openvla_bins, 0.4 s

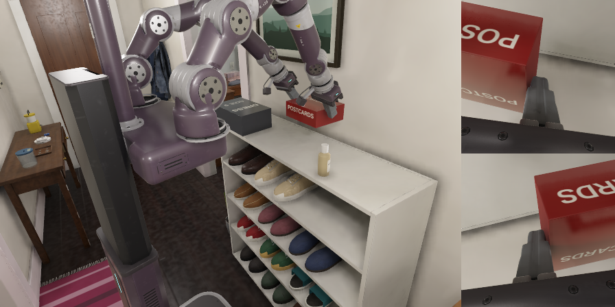R 355 -142 1033, 45 59 67, -52 -44 74, 0. L 269 -215 1189, 61 65 46, -37 -28 89, 0. Camera 527, -9 -89 -44

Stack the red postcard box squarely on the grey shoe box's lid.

102 113 160 129 126 127 0 101 116 157 128 128 128 0
